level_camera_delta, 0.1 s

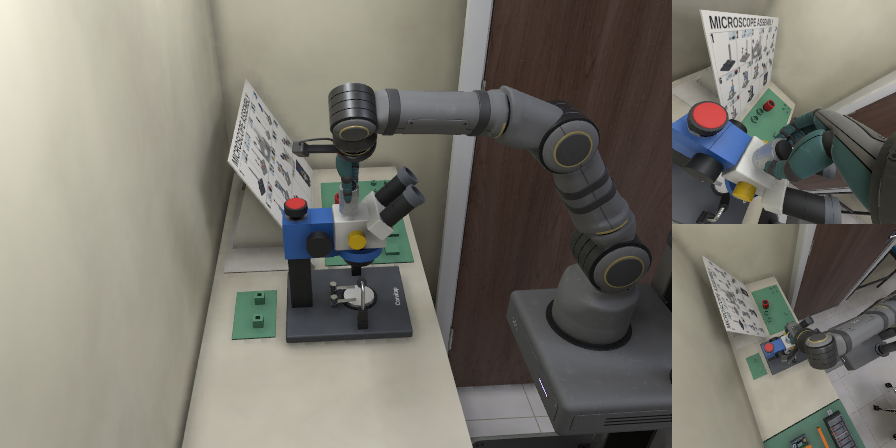R 12 513 847, -1 100 0, 9 0 100, 27, tips 13 20 105, 21 59 105, 5 59 105. Base. Camera 1597, -1 57 82, 100 2 0

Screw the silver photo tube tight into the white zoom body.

R500500499500506499501t500499500i500502500m500502500 B500500500
